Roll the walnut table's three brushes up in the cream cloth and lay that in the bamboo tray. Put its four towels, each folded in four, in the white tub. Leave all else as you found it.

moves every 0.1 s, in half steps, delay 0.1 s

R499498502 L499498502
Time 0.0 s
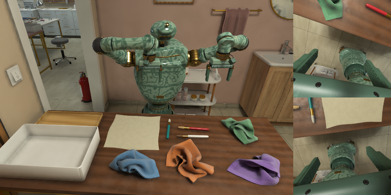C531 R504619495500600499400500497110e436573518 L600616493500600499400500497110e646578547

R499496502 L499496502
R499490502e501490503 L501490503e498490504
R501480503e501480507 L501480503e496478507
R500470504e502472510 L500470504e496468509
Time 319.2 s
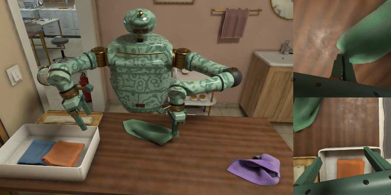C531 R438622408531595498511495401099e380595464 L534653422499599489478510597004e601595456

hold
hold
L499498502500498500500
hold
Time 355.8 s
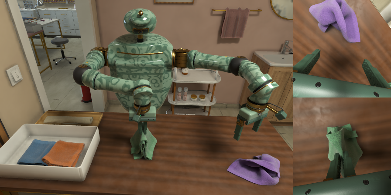C531 R495640414500600499400500501009e430584446 L601630397500600500411500455100e613584468

R462434495502504501500
R456434494500504500500
R454434493500504500500
R456434494
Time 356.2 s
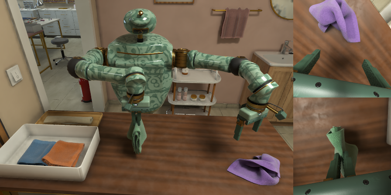C531 R487626412500600500400500504009e423575447 L600630397500600500411500455100e613584468

R452436494500504500500
R430454492
R409472491e434494516
R397482487e429506518
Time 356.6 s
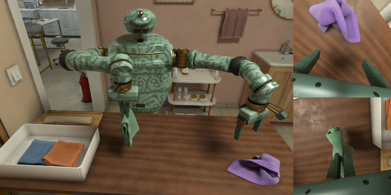C531 R472616410501600499400501505009e413570450 L601630397500600500411500455100e613584468

R397484487
R398484490
R400484491501500503500
R398490494502500505500
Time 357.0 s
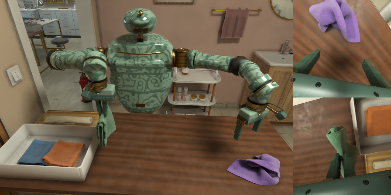C531 R451612407500600500400500505009e398571456 L601630397500600500411500455100e613584468

R397496496500500509500
R398498499499500511500
R400498500501502512500
R400500500501502512500
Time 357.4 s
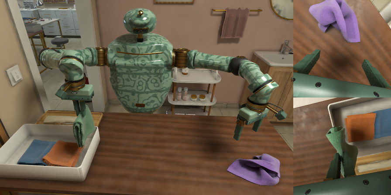C531 R429612406494600500400494505009e388571461 L600630397500600500411500455100e613584468

R400500500502500510500
R398500499502500510500e464516527
R397500500499500511500
R400500500499500511500
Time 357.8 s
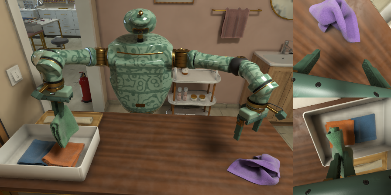C531 R410612405488599501401488505008e382573465 L600630397500600500411500455100e613584468

R400498500501500512500
R400500500501500512500
R402500500501500512500
R414506502500500513500
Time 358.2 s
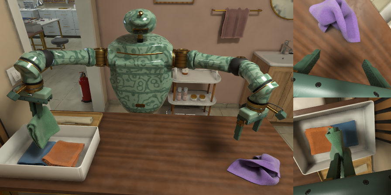C531 R385612404480598501402480505008e375576471 L601630397500600500411500455100e613585468

R427512504501500516500
R435516506501500516497
R435516506501500516500
R435516506500500518500
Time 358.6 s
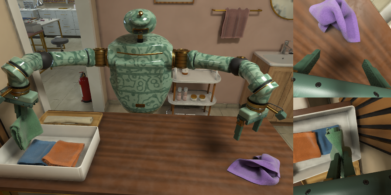C531 R370616405470595502405470505008e372579473 L601630397500600500411500455100e613585468

R437516505500500518500
R453522506501500516500
R467530504500500513500
R474534503500500513500
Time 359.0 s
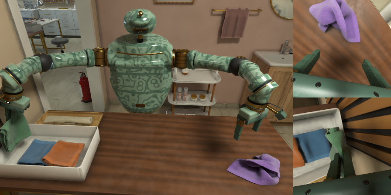C531 R360621405460591502409459505008e370583475 L600630397500600500411500455100e613585468

R474534503500500513500
R476534504500500513500
R479532503501500512500
R486520502500500509500
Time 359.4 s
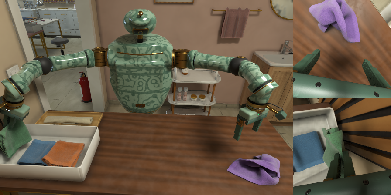C531 R354628406451587502413451505008e369587476 L600630397500600500411500455100e613585468

hold
hold
hold
hold
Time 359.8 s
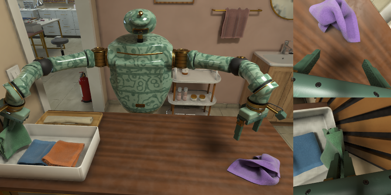C531 R354629406450587502414450505008e369588476 L601630397500600500411500455100e613584468

hold
hold
hold
hold
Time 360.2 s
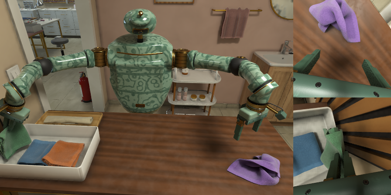C531 R354629406450587502414450505008e369588476 L600630397500600500411500455100e613585468

R493506501502500510500
R486512502501500521500
R485516504501500525500
R487516503502500523500
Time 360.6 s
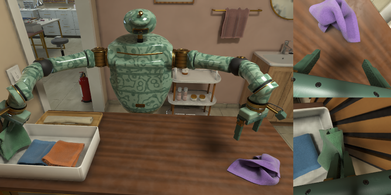C531 R351631406440580503420440505008e369589475 L600630397500600500411500455100e613585468

R495524502502500514497
R504528500
R518522500
R530508499
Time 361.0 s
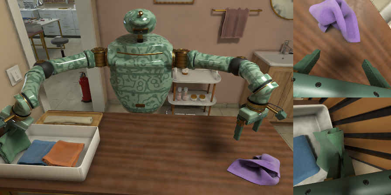C531 R352637406436576503424435504008e370592474 L600630397500600500411500455100e613585468

R536500500
R536500500
R537502498
R537504498501500498500
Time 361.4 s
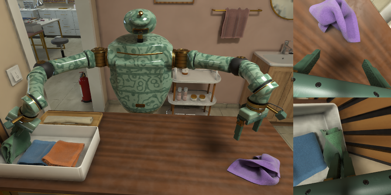C531 R360637405436576503424435504008e372591472 L600630397500600500411500455100e613585468

R538506499499500497500
R537506498499500497500
R522504500
hold
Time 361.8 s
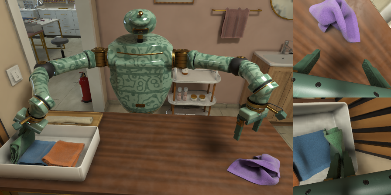C531 R367639405437577503423437504008e374591470 L601630397500600500411500455100e613585468

hold
hold
hold
hold
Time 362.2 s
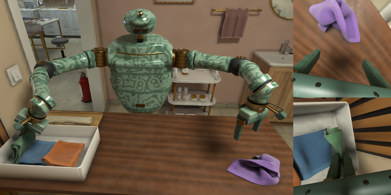C531 R367639405437578503423437504008e374591470 L600630397500600500411500455100e613585468

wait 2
R502498501
R515504501
R530510499501500498500
R535514497
R535516497499500497500
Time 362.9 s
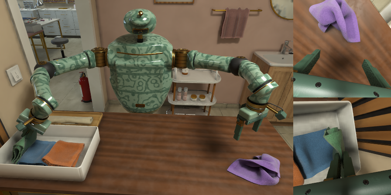C531 R370640405437578503422437504008e375591469 L600630397500600500411500455100e613585468

R533520501499500497500
R531522500
R530524499499500497500
R530524499
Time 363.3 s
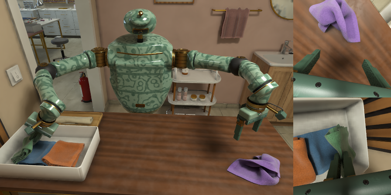C531 R378645404439579503421439504008e378593466 L600630397500600500411500455100e613585468

R527528500500500496500
R525532499
R522534500
R521532499499500497500
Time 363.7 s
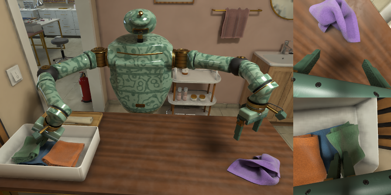C531 R383651404440580503420440504008e380596464 L600630397500600500411500455100e613585468

R512520499
hold
hold
hold
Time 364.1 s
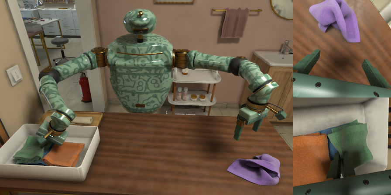C531 R385655404441581503419441504008e381597463 L600630397500600500411500455100e613585468

hold
R504494502500500500512
R508490502500500500522
R513484500
R516476499500500500504
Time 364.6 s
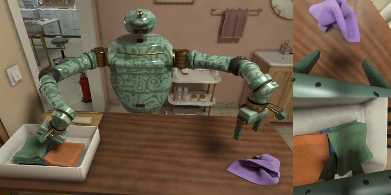C531 R387653404441581503419441504030e381596463 L601630397500600500411500455100e613585468

R525464499
R531454500501500498513
R529446505500500487500
R519444512499500475513e480476519
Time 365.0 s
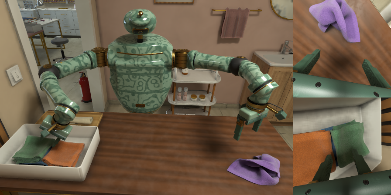C531 R393644404444583502417444504047e382590462 L601630397500600500411500455100e613585468

R514444516498500468500
R512444517499500466520
R503442526504502469500
R492442534510502471520
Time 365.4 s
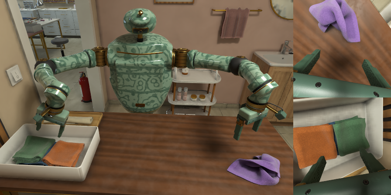C531 R395632408465594503406465504080e376585468 L601630397500600500411500455100e613584468

R487442540512502470500
R486446538511502472500
R490466524506502483500
hold
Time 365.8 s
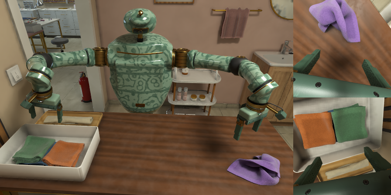C531 R392622415483598510402483503100e371579474 L600630397500600500411500455100e613584468

hold
hold
R510500498500486496500 L499502497500508500495
R521500495498472490500 L499508493500516500500
